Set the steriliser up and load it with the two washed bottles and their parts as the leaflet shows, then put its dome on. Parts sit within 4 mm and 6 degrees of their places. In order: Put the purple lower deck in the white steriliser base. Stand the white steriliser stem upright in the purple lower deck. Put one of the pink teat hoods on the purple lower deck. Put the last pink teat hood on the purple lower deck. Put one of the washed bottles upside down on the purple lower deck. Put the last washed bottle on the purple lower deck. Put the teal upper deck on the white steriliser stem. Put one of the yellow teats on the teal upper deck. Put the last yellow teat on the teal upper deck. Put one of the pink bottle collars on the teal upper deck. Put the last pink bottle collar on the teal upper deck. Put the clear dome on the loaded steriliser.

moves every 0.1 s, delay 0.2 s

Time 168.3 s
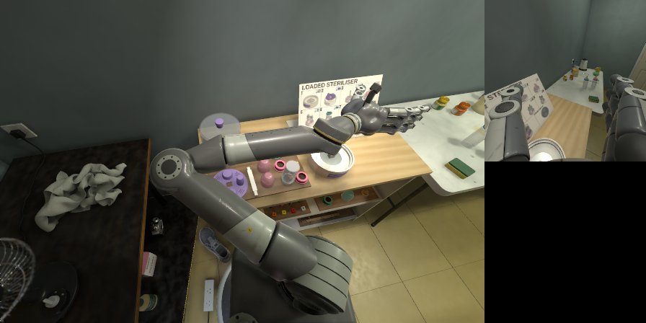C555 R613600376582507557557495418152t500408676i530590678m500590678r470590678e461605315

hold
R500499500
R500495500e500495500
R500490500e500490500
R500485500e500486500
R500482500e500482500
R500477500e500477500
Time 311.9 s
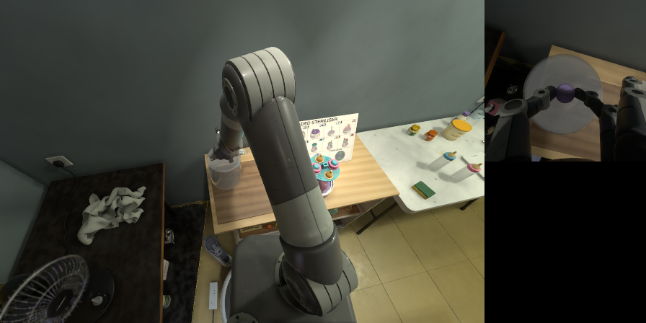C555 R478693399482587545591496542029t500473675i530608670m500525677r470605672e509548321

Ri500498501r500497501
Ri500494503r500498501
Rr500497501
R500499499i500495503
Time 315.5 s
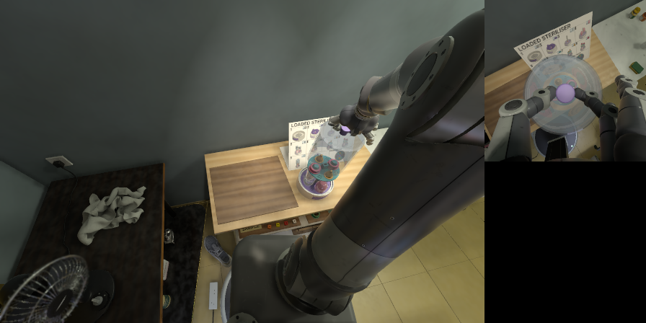C555 R605640388520587544594496465029t500473675i530598675m500525678r470594676e552525285

hold
hold
R499505500
R499511501500500499500
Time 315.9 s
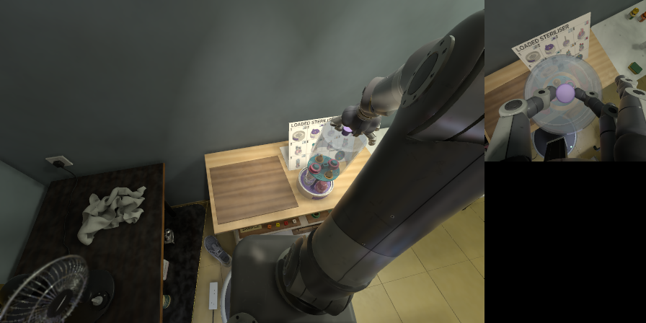C555 R605640388520587544594496465029t500473675i530598675m500525678r470594676e552525285

R499516501
R499519500
R500524500
R500528499
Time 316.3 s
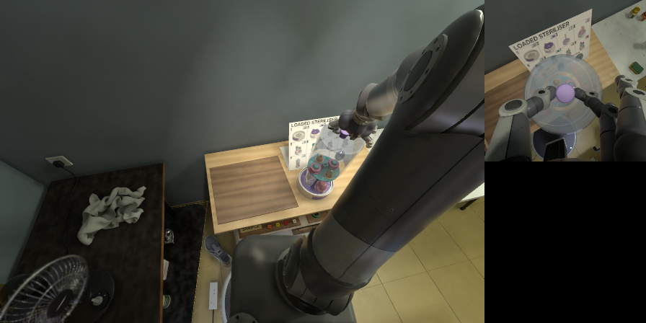C555 R605647388521587544594495465029t500473675i530598675m500525678r470594676e554526289

R500531499
R500531499
R500530499
R499530499
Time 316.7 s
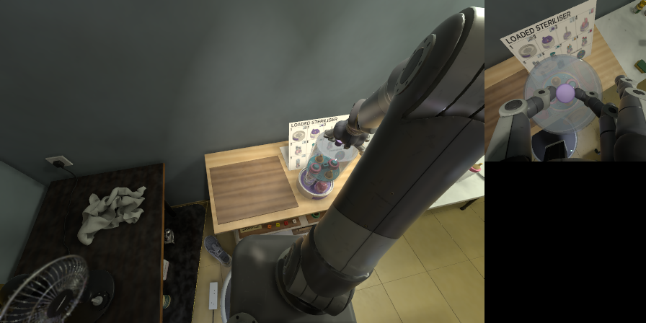C555 R605660388521587544594495465029t500473675i530598675m500525678r470594676e559529297

R500530499
R499530500
R500529500
R500527500
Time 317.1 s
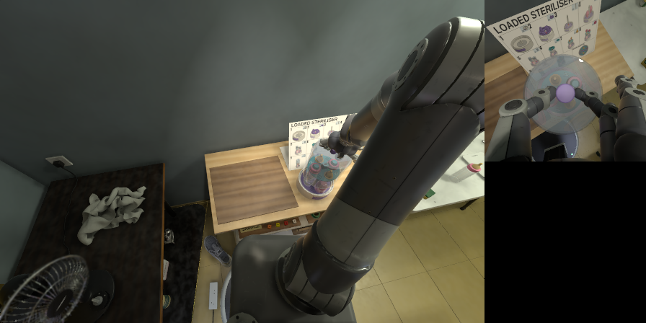C555 R605674388521587544594495465029t500473675i530598675m500525678r470594676e565534305

R500520499
R500514499
R499510499
R499509500
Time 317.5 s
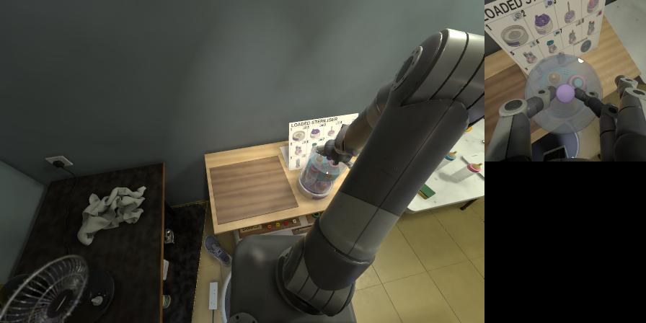C555 R605685388521587544594495465029t500473675i530598675m500525678r470594676e570539311

R500508500
R500507499
hold
hold
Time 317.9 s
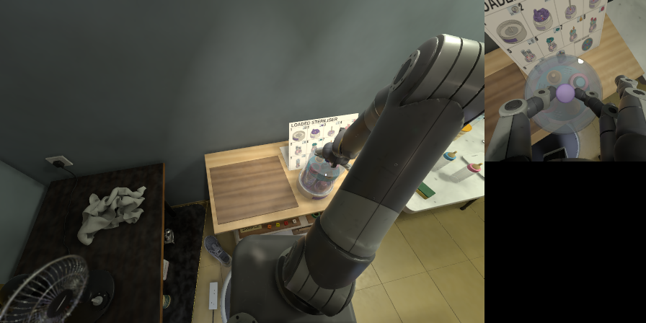C555 R605688388521587544594495465029t500473675i530598675m500525678r470594676e572542313

R500501500t500514496m500478492
Rt500505499m500492498
Rt500499500m500501500
Rt500498500m500502500
Rt500497500m500503500
Rt500496500m500503500
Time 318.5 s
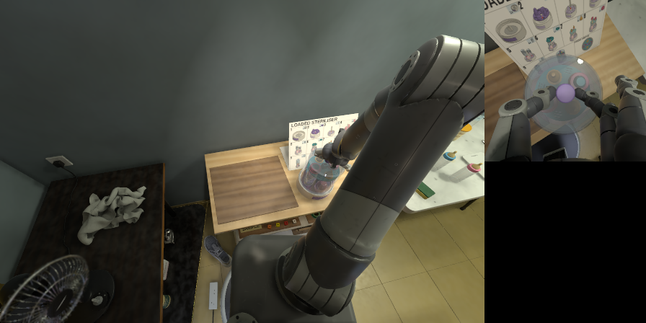C555 R605688388521587544594495465034t500471676i530598675m500527678r470594676e572542313

Rt500494500i500513492m500505500r500514493
Rt500496500i500516490r500520489
Ri500516490
Ri500515489r500515490
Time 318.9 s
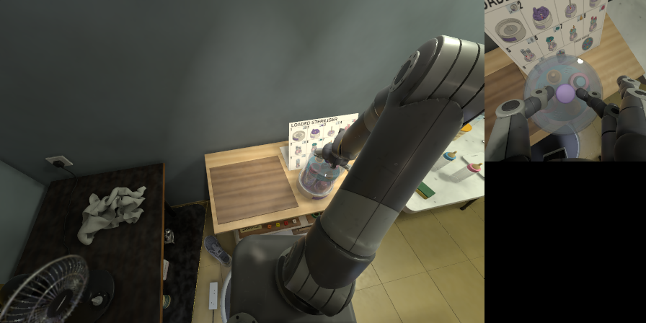C555 R605688388521587544594495465043t500466676i530608670m500532678r470606670e572542314

Ri500510492r500512491
R500499500i500506494r500508493
R500498500i500503497
R500493500i500504496r500504496
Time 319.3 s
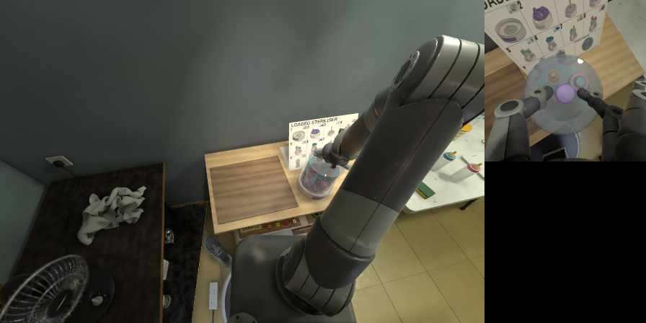C555 R605688388521587544594495465045t500465676i530621660m500533678r470622660e572542314

R500486500i500503497r500503497
R499476499r500503497
R498468497r500503497
R496463494i500503497r500503497
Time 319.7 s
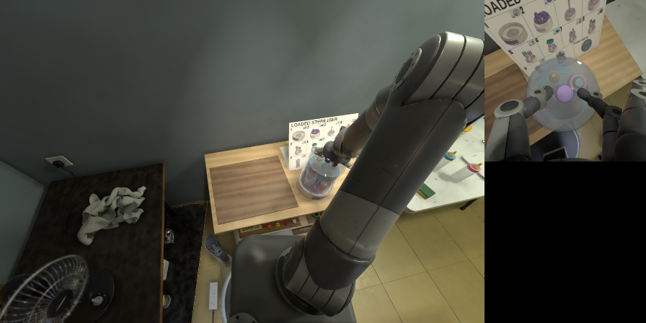C555 R605680388521587545594495465045t500465676i530619662m500533678r470619662e569538310

R495462491i500503497r500506494
R495465489i500503497
R494470489i500503497
R496479491
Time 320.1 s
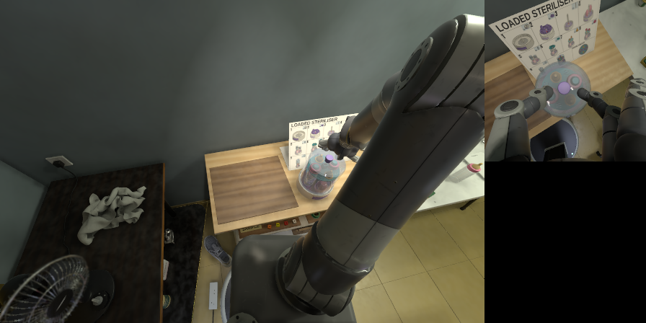C555 R603666384521587545594495465045t500465676i530617663m500533678r470618662e560530298

R497487494
R499494498
Ri500506495
hold
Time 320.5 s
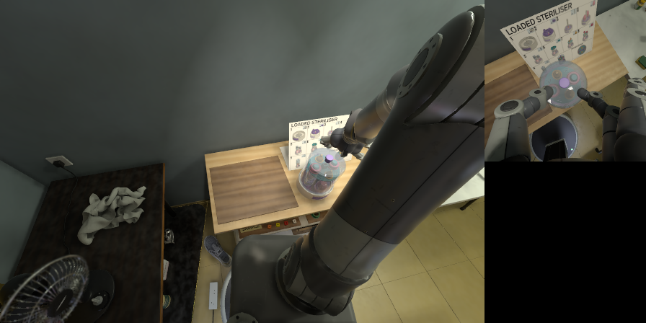C555 R602659381521587545594495465045t500465676i530616665m500533678r470619662e556527291

hold
Ri500505496
Ri500505496
Ri500505496
Ri500504496
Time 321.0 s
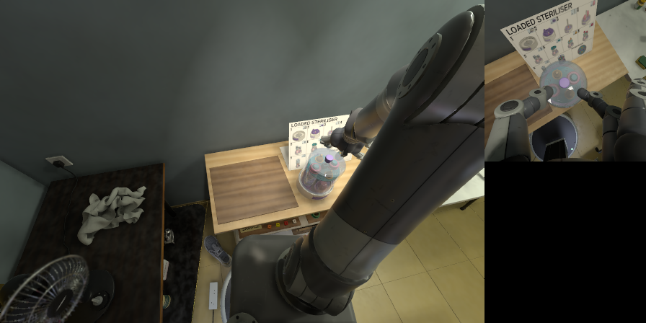C555 R602659382521587544594495465045t500465676i530620661m500533678r470619662e556527292

hold
Ri500503497
hold
Ri500505496
hold
Ri500502498
